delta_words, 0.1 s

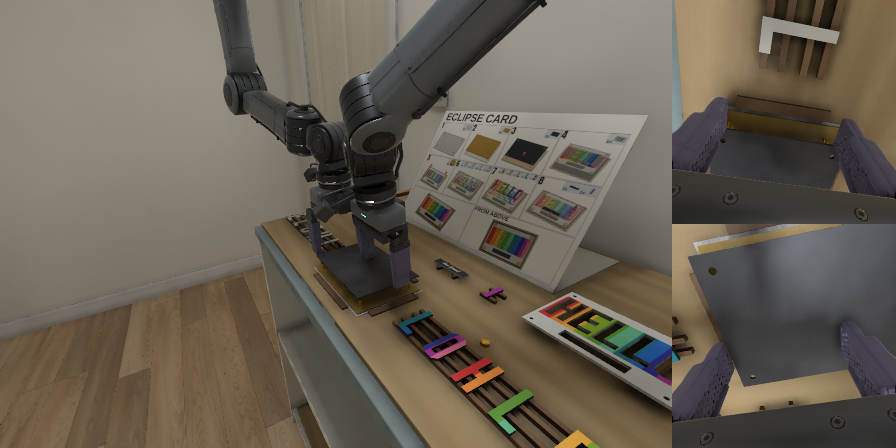R 61 292 503, 8 99 8, -44 -4 90, 94. L -16 296 621, 0 100 1, 90 0 43, 94. Base. Camera 348, -3 38 92, 100 8 0

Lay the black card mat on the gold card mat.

R left 2 down 13 away 3 tipaway 0 L right 1 down 12 near 2 tipnear 1 B500500500
